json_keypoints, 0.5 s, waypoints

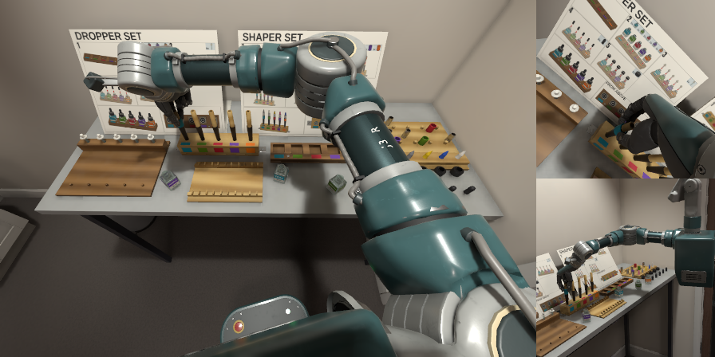R 639 111 130, 0 1 -100, 99 -13 0, 12, tips 15 33 124, 24 60 125, 7 61 126, -10 43 56, -22 42 51. Base. Camera 123 -19 533, 53 -14 -83, -25 -97 0
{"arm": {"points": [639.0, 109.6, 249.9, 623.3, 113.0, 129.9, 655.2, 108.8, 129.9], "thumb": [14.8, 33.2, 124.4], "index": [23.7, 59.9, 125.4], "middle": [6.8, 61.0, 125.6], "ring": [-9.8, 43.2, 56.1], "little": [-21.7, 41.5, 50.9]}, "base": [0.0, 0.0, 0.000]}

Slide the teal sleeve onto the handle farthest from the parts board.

{"arm": {"points": [639.2, 109.8, 250.1, 619.5, 113.6, 130.1, 659.2, 108.5, 130.1], "thumb": [14.8, 29.3, 124.6], "index": [23.9, 63.5, 125.6], "middle": [6.9, 64.6, 125.8], "ring": [-10.0, 43.1, 55.9], "little": [-21.1, 40.7, 51.6]}, "base": [0.1, 0.1, 0.000]}
